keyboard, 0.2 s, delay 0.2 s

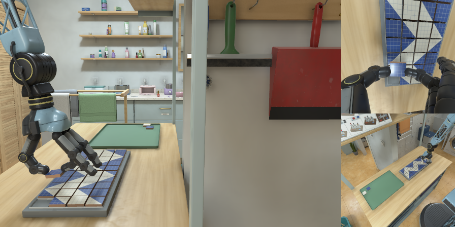R -309 292 732, 13 99 0, 99 -13 -1, 32, tips 0 -29 158, 30 106 170, 0 26 160, -30 108 170. Camera 364, 0 18 98, 100 0 0

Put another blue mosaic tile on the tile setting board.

> a2 f7 s21 x15
